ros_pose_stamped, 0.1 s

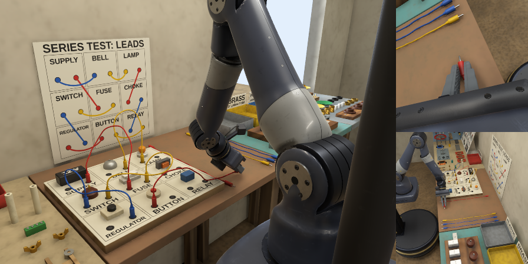R 402 -224 33, 1 -71 -71, -99 8 -10, 11. Base. Camera -123 463 467, 67 -65 -34, -70 -72 0
pose: {position: {x: 0.4022, y: -0.2242, z: 0.0331}, orientation: {x: 0.612, y: -0.693, z: 0.290, w: 0.249}}
gripper: {position: 0.0105}
base: {forward: 0.0000, left: 0.0000, turn_left: 0.000}

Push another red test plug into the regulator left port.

pose: {position: {x: 0.3999, y: -0.1948, z: 0.0588}, orientation: {x: 0.533, y: -0.759, z: 0.333, w: 0.167}}
gripper: {position: 0.0000}
